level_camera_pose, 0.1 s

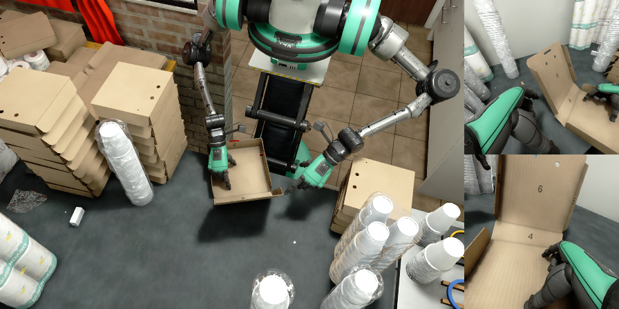R -23 1178 687, 33 94 -8, -20 -2 -98, 66, tips 15 -12 123, 15 95 126, 6 44 74, -10 40 66, -21 39 60. L 189 1038 596, -44 86 25, 49 0 87, 72, tips 15 12 123, 15 -106 123, 7 -43 74, -10 -40 66, -21 -39 59. Base. Camera 1192, -1 83 55, 100 2 0
R494794422533594492480498402066t500500500i500500500m500500500r500500500l500500500 L547760399456586525549500587072t500500500i500500500m500500500r500500500l500500500 B500500500

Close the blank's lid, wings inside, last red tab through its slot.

R494796418533594491473501404066t498500500i500499500 Li500501501l500500499
